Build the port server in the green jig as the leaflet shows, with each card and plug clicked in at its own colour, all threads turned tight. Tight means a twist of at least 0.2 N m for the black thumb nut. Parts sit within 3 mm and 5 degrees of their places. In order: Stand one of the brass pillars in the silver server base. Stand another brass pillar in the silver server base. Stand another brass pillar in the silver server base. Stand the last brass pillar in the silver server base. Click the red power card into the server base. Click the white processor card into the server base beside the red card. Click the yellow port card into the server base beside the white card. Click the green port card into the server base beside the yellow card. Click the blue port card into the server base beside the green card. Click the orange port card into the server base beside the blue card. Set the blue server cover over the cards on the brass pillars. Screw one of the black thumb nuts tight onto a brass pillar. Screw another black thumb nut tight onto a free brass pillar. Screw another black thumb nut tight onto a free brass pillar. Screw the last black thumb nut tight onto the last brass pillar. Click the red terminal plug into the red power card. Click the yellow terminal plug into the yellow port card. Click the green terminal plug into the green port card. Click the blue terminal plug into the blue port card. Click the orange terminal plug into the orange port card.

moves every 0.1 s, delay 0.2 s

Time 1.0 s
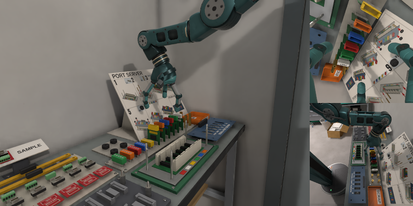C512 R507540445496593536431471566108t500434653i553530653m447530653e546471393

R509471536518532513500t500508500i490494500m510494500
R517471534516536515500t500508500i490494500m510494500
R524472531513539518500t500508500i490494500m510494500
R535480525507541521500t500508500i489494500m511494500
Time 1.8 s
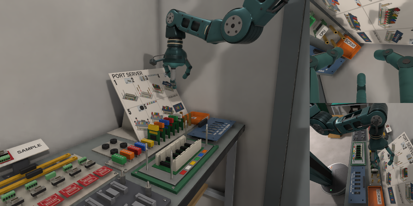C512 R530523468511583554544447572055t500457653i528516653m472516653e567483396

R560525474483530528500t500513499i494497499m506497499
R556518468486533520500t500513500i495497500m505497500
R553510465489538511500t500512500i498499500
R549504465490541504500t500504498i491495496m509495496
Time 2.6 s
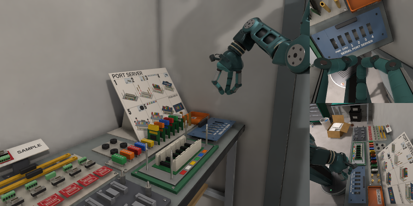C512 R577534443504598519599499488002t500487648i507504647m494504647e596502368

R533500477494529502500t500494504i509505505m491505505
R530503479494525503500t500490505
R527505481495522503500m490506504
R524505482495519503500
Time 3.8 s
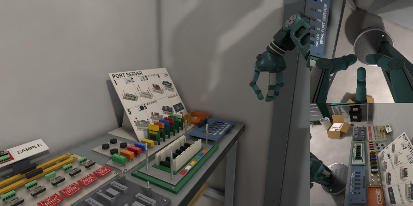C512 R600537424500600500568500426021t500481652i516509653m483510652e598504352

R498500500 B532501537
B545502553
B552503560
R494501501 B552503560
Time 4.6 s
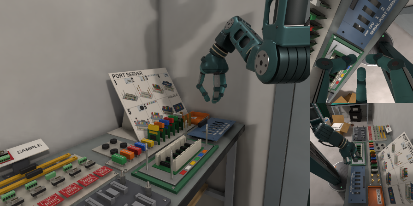C512 R547537426501600500584499446021t500481652i516509653m483510652e565504355

R505499501 B502500513
B504501528
R499500500 B507501544
B510501555
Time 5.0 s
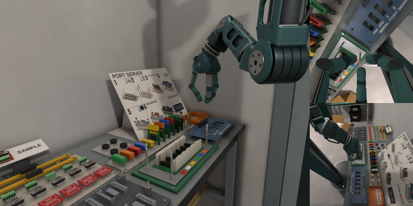C512 R543537424499600500587500451021t500481652i516509653m483510652e562504355

B512501564
B513501569
R501500499 B513501570
B513501568
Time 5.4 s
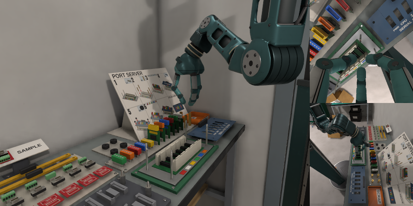C512 R524537415500600500595500468021t500481652i516509653m483510652e557504351

B512501563
B511501555
B508501544
B505501531
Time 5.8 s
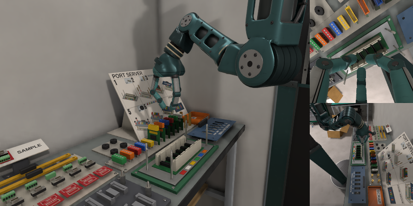C512 R507537402500600500599500487021t500481652i516509653m483510652e552504345

B503501516
R502499502
hold
hold
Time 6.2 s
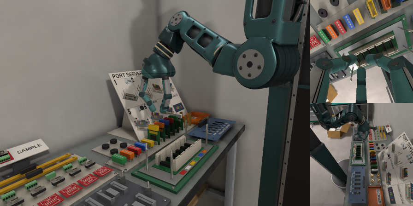C512 R503537398500600500600500493021t500481652i516509653m483510652e551504344

hold
R500499500 B500500500
R502495503500502500500
R505493509500504500500
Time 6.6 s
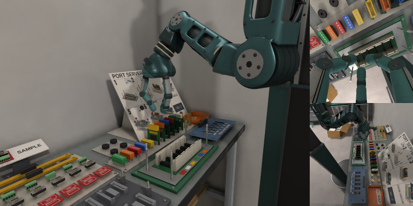C512 R503537398500600500600500493021t500481652i516509653m483510652e551504344

R510499521500506500500
R516507533500508500500
R520512542500509500500
R521514545500509500500
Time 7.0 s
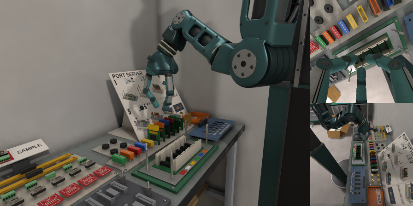C512 R507536407500600499599500484021t500481652i516509653m483510652e549504348

R522515546501509500500
R522515545501510499500
R522514545501510499500
R522514545501510500500
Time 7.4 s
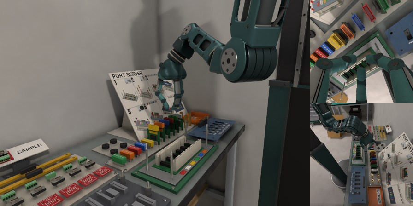C512 R517543427500600499595500470021t500481652i516509653m483510652e548502359

R522514546501510500500
R522514546501510500500
R522514545501510500500
R521513545501509500500
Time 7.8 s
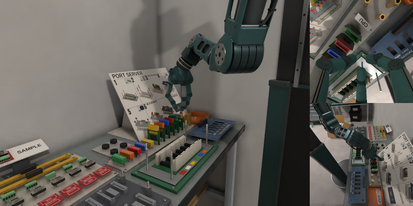C512 R527549447500600499590500456021t500481652i516509653m483510652e549498374

R521513543501509499500
R519512540501509499500
R515510531501507500500
R510506521501504500500
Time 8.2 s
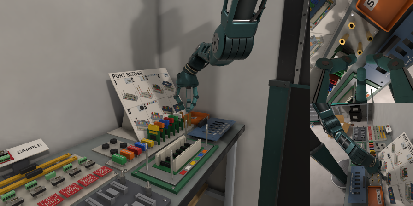C512 R537555465500600500583500444021t500481652i516509653m483510652e552489390

R505503510501502500500
hold
R500500499
hold
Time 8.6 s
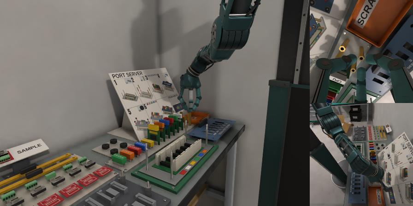C512 R540557471500600500580500440021t500481652i516509653m483510652e553484396

R500501500
R500507500
R500513499499501500500
R500514499
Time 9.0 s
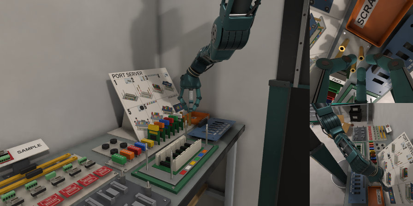C512 R540558471500600500580500440021t500481652i516509653m483510652e553484396

R500512499t500502500i497498500m502499500
R500508500t500505500i495497500m504498500
R500504500
R500501500t500504500m504498500
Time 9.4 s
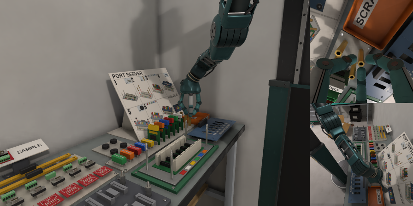C512 R540563471500600499580500440016t500483652i514508653m485509652e553482399

Rt500503499i495497498m504498499
Rt500509496i488493493m511494494
Rt500514493i482489488m517490489
R500498500t500513493m517490489
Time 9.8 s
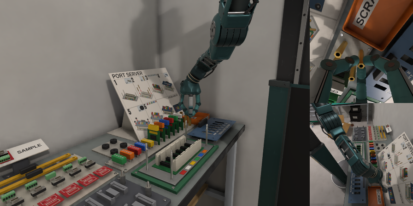C512 R540564471500600499580500440008t500487652i510506652m488507652e553482399

R500488500i484491490
R500477499500499500500t500511494i485491491
R499465497500498500500m516491490
R499457495500497500500
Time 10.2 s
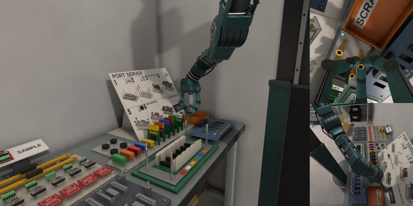C512 R540559471500600500580500440006t500489651i509505651m488507652e553484397

R497459488500496500500
R494466479500496500500
R491475469499496499500t500510495i486492491m515491491
R489483461499496499500
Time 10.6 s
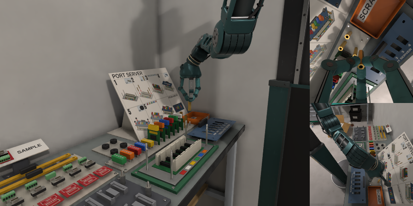C512 R538542466500600500583500445006t500489651i509505652m488507652e553489390

R487492453499496500500
R486497448500495501500t500509495i486493492
R485499446500495500500i487493492m514491491
R485499446499496500500i487493492
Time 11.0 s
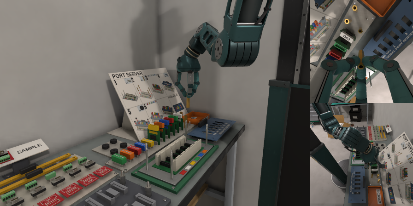C512 R533537446500600500587500450007t500489651i509505652m488507652e551498373

R485499446499496500500i487493492
R485500447499496500500i486493491m515491490
R485500447499496500500
R485499446499496500500t500511494i485493491m516490490
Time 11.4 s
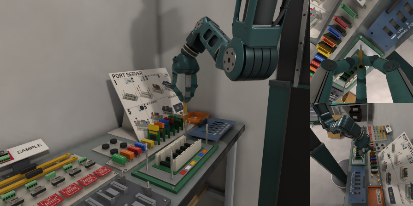C512 R526537422501600500590500456007t500488651i509505652m488507651e550503354

R485499446499496500500i485492491m516490490
R486499446499496501500t500512494i484492490m517490489
R486500446499496501500i484492490
R485500446500496500500i484492490
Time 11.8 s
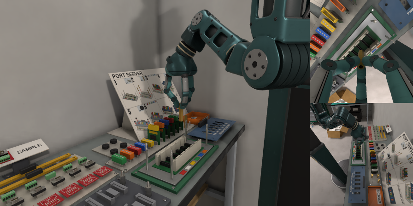C512 R519536399501600500592499461006t500489651i509505652m489507651e555503334

R485499447500496500500
R486499448499496500500t500511494i484492490m516490490
R488500454499496501500i485493490m516490490
R489501462499496501500i485493491m516490490
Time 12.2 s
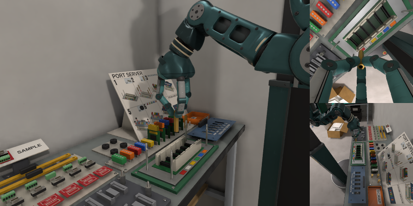C512 R512536375501600500594499467006t500489651i509505652m489507651e569500322

R493507476i485493491m516490490
R497512490499499500500i485493491m516490490
R499510497500499500500i485493491m516490490
Ri485493491m516490490
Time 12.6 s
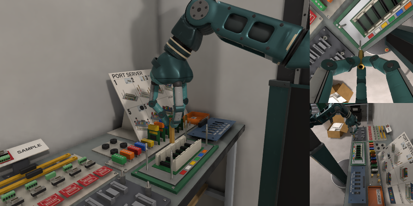C512 R509539364501600499596499470006t500489651i509505651m489507651e578498324

Ri485493491m516490490
Ri485493491m516490490
Rt499511494i485493491m516490490
R499502501t499511494i485493491m516490490
R498505501t499511494i485493491m516489490
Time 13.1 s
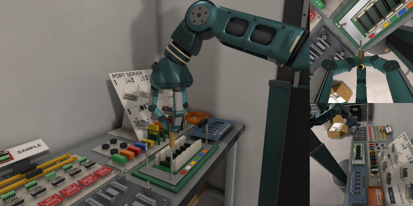C512 R509540364501600500596499471006t500489651i509505651m489507651e579498324

R499509501t499511494i485493491m516489490
R500510501t499511494i485493491m516489489
R500507500t499511494i485493491m516489489
Rt499511494i485493491m516489489
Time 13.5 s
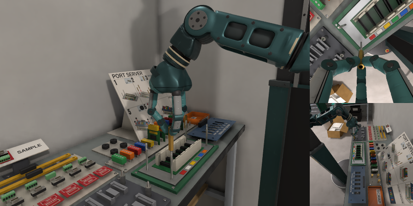C512 R508543364501600500596499471006t500489651i509505651m488507651e579497324

Rt499511494i485493491m516489489
Rt499511494i484493491m516489489
R500501500499500500500t499511494i484493491m516489489
R500511501498500500500t499511494i484493491m516489489
R500523501498500500500t499511494i484494490m516489489
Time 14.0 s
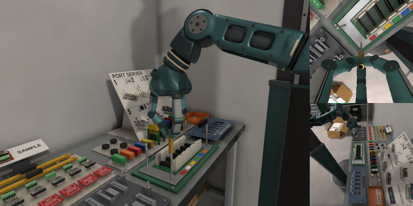C512 R508544364501600500596499471006t500489651i509505652m489507651e579497324

R500532501t499511494i484494491m516489490
R501536501t499511494i485494491m516489490
R501531500t499511494i485494491m516489490
R500521500t499510494i485494491m516489489
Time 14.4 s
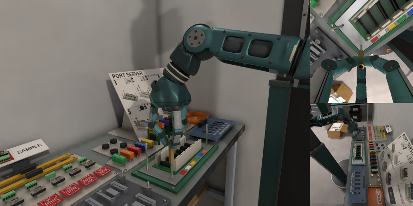C512 R508555365501600497596498471006t500489651i509505652m489507651e578497323

R499510500500500501500t499510494i485494491m516489489
R500503500t499510494i485494491m516489489
Rt499512494i483493490m517488488
Rt499513493i482493489m518488488
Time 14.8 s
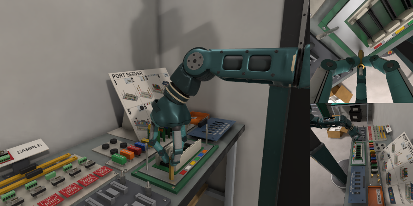C512 R508563365500600497596499471006t500489651i509505652m489507651e578497322

Rt499510495i486494492m514491491
R500499500t500503499i495498498m505497498
R500498500t500499500i501500500m499500500
R500496500t500499500i501501500
R500493500t500498499i501501499m499501499
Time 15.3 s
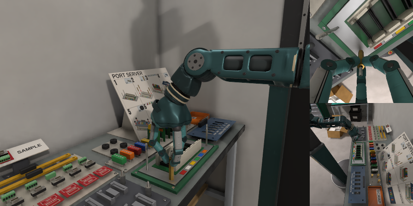C512 R508562365500600497596499471008t500488652i509505652m488507652e578497322

R500485500t500498499i502501499m499501499
R500477501t500497500i502501500m498501500
R501475504500501499500i504502500
R502478510500502499500t500498501i504502501
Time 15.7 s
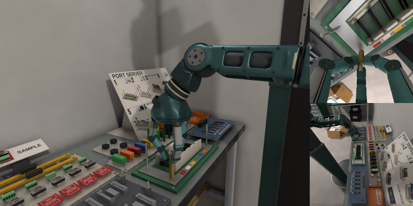C512 R508557365500600497596499471013t500485651i511507651m486508651e578497322

R505487525500503500500t500498501
R509495540500504500500i502501501m499501501
R512499549500504500500
R512500552500504500500
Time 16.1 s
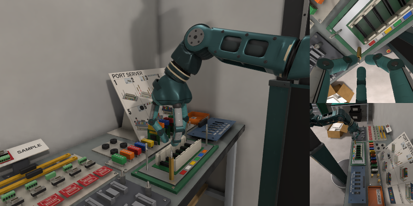C512 R510550372500600497595499468018t500483652i515509652m485509652e570499320

R513500553501505499500t500499500
R513500554501505499500
R513500553501505500500
R513500553501505500500
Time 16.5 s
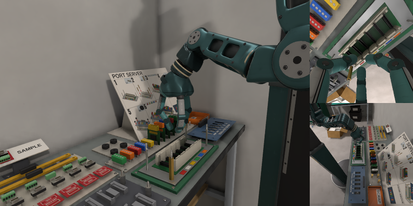C512 R516550395500600497592499461020t500482652i516509653m484509652e556503331

R513500553501505499500
R512499553501505499500
R512499552501505500500
R513500552501505500500
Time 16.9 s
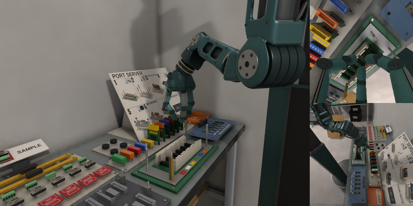C512 R522550418500600498589499454020t500481652i516509653m484509652e550503350

R513500553501505500500
R513499553501505500500
R513499552501505500500
R512500549501505500500
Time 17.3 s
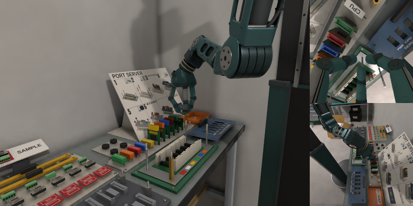C512 R528550442499600498585500448020t500481652i516509653m484509652e550499371

R509505539501504500500
R506510527501503499500
R503516513501503499500
R501518503501502500500
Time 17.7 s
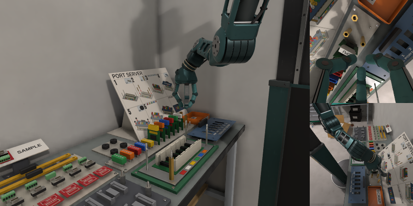C512 R533551461499600499582500442020t500481652i516509653m484509652e550491386

R500512499
hold
hold
R500500500
